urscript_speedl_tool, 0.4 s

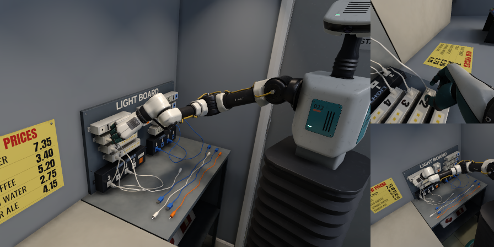R -246 436 867, -64 63 43, -45 15 -88, 14, tips 15 27 124, 15 68 126, 6 43 72, -10 41 66, -22 39 59. Base. Camera 701, 2 38 93, 100 -6 0

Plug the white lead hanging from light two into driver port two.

speedl(in_tool([0.004, -0.006, -0.062, 0.00, 0.00, 0.00]), a=5)
rq_move(220)
set_thumb([0.000, 0.000, 0.000])
set_index([0.000, -0.002, 0.000])
set_middle([-0.001, 0.001, 0.006])
set_ring([0.000, 0.000, 0.000])
set_little([0.000, 0.000, 0.000])
set_base([0.000, 0.000, 0.000])
